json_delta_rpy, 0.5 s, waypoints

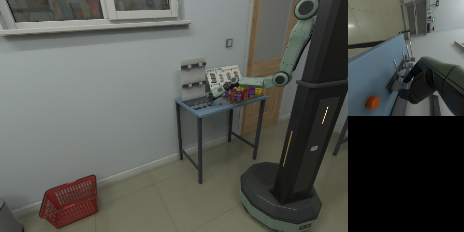R 532 370 55, 69 17 -71, -23 97 1, 8, tips 19 36 149, 21 73 151, 8 52 89, -14 49 79. Base. Camera -875 985 622, 89 -16 -43, -21 -98 -8

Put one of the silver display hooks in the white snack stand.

{"arm": {"position": {"x": 0.0, "y": 0.2, "z": 27.9}, "rotation": {"roll": -0.5, "pitch": 0.2, "yaw": 0.0}, "grip": 0.00, "thumb": {"thumb_x": 1.0, "thumb_y": 15.0, "thumb_z": -4.0}, "index": {"index_x": 2.0, "index_y": -12.0, "index_z": -4.0}, "middle": {"middle_x": 0.1, "middle_y": 0.1, "middle_z": -6.9}, "ring": {"ring_x": 0.0, "ring_y": 0.1, "ring_z": -6.0}}}
